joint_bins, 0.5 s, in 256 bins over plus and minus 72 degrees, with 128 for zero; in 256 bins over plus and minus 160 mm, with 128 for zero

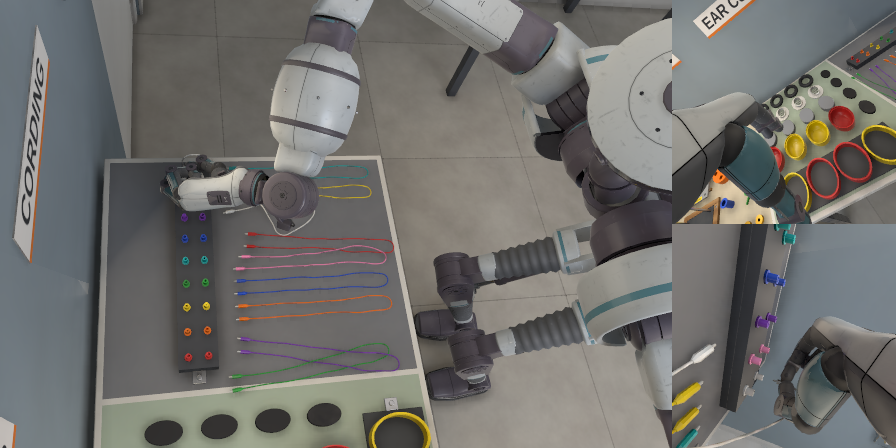R joints 147 27 -131 110 -152 87 -131, 844 -192 70, 40 -84 -38, 90 43 0, 0, tips 25 47 133, 27 68 136, 9 56 79. L joints 5 69 76 133 89 -100 22, 435 517 253, 0 0 -100, -100 0 0, 119, tips 21 14 152, 30 -130 154, 6 -130 154. Torso joints 280. Base. Camera 805 437 1068, -22 -44 -87, -98 11 19

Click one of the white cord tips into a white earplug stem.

128 128 128 128 128 128 128 0 128 126 130 128 130 130 128 128 129 128 128 128 128 128 128 128 255 128 128 128 128 128 128 128 128 128 128 128 128 128
